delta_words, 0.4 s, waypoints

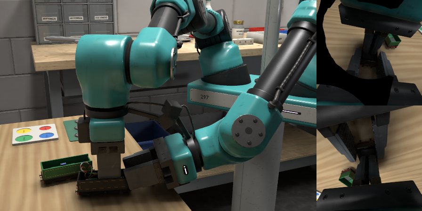R -85 285 535, -1 100 -1, 13 -1 -99, 5. L -46 292 539, -96 26 -14, -14 0 99, 34. Camera 329, 0 30 95, 100 0 0

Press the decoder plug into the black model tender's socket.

R down 11 away 1 tipaway 0 close 5 L down 1 tipaway 0 close 6
